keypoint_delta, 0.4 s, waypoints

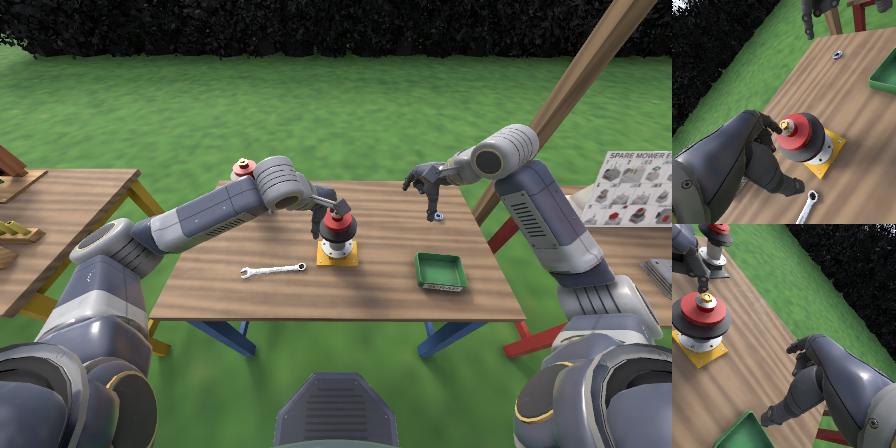R 210 405 414, 0 100 0, -34 0 94, 70, tips 15 -11 123, 16 104 124, 6 43 74, -10 40 66, -22 39 60. L -29 445 380, 1 100 0, -43 0 -90, 55, tips 15 1 125, 13 -95 125, 6 -44 75, -10 -40 67, -21 -39 60. Base. Head 0 50. Camera 1473, 0 77 64, 100 0 0

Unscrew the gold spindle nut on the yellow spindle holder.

R501500500502500495499500503t500499500i500500500m500500500r500500500l500499501 L519500489501501504497501496t500500500i502501501m500500500r500500499l500500500 B500500500
